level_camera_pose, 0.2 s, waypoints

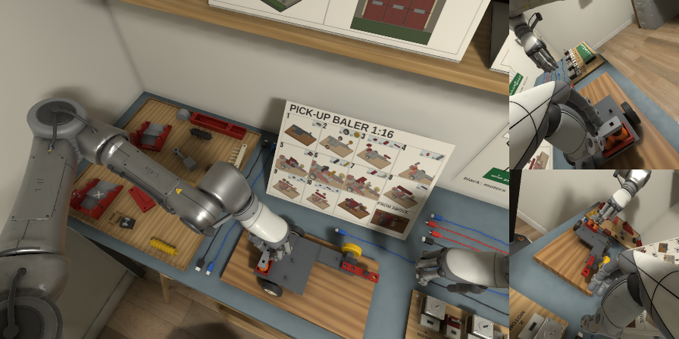R 384 703 155, -1 100 0, -91 -1 41, 40, tips 14 23 134, 25 79 135, 6 79 135, -11 79 131. L 16 726 239, 0 100 -4, -91 1 42, 13, tips 16 -35 134, 26 -65 135, 7 -65 135, -11 -46 60. Base. Camera 852, -2 84 54, 100 2 0
R596676289499600500409499541040t500500500i500500500m500500500r500500500 L504682310500600496409501542013t500500500i500500500m500500500r500500500 B500500500

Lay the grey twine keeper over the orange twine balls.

R596676289499600501409499541040t500500499i500500499m500501500 L504685310500600496409502542001t497487496i499506498m499505498
